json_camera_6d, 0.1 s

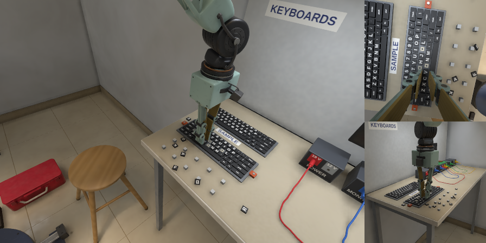R 75 49 661, -8 76 65, -73 40 -56, 20. Base. Camera 495, 8 -76 -65
{"arm": {"position": [0.075, 0.049, 0.661], "rotation": [0.680, 0.515, -0.522, -0.729, 0.401, -0.555], "gripper": 0.020}, "base": [0.000, 0.000, 0.000]}

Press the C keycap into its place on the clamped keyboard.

{"arm": {"position": [0.076, 0.047, 0.659], "rotation": [0.681, 0.514, -0.522, -0.729, 0.402, -0.554], "gripper": 0.020}, "base": [0.000, 0.000, 0.000]}
